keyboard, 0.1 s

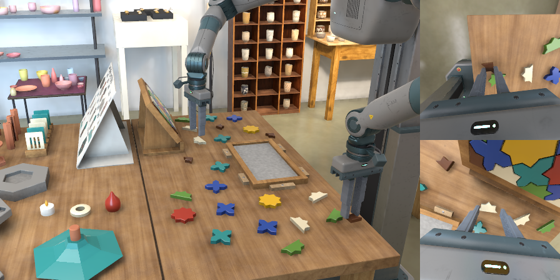R -44 630 1567, 0 100 0, -49 0 87, 61. L 381 640 1007, 0 100 1, -93 0 -36, 23. Base. Camera 683, 0 40 92, 100 -1 0

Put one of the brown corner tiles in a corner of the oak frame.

L> a16 r5 w17 x23
